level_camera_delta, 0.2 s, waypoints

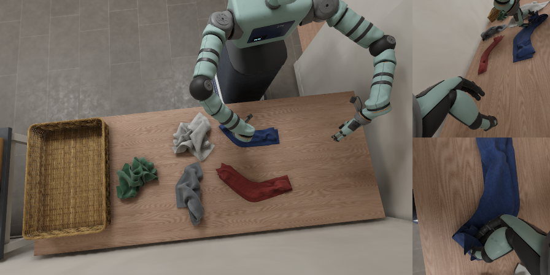R 111 1150 294, -53 57 63, 37 82 -43, 17, tips 13 25 104, 17 53 105, 4 55 105. L 604 1035 230, -1 100 0, 61 0 79, 46, tips 13 -10 105, 18 -69 106, 3 -69 106. Base. Camera 1186, -1 98 20, 100 1 0

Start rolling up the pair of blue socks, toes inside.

R506498492494500496501t500499500i500500500m500501500 L500500500500500500501t500500500i500500500m500500500 B500500500
